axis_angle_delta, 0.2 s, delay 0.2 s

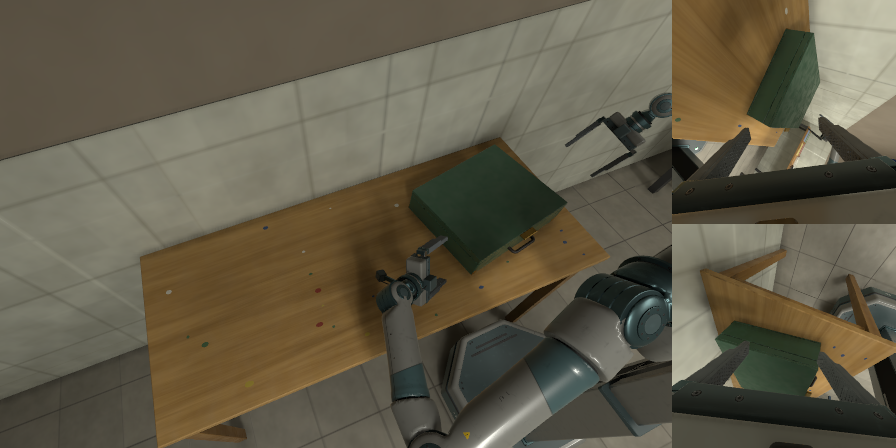R 550 -349 188, 14 55 -82, -97 -9 -23, 126. L 391 337 218, 33 -83 -46, 59 -20 78, 126. Base. Camera 60 772 1168, 51 -18 -84, -39 -92 -4

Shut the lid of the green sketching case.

right position: 0.0 -0.3 0.3
left position: 0.0 2.2 1.9; rotation: 0.14 0.92 0.36 5.2
base: 0.0 0.0 0.0
